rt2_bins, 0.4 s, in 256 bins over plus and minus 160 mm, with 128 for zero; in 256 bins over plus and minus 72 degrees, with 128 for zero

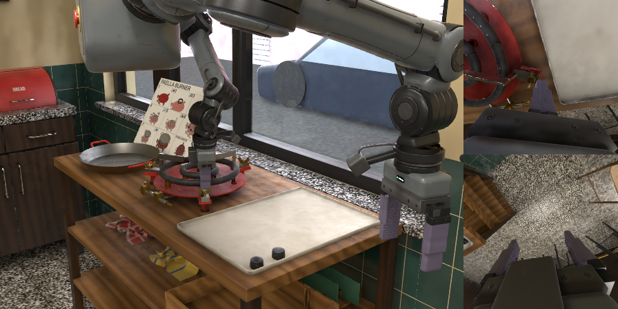R 336 -519 1117, 0 0 -100, 0 -100 0, 94. L 226 265 948, 2 14 -99, -16 -98 -14, 0. Base. Camera -124 -1126 1484, 28 91 -30, 95 -30 -1

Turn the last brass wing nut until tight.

0 128 128 128 128 128 128 0 118 132 118 128 128 128 255 128 128 128
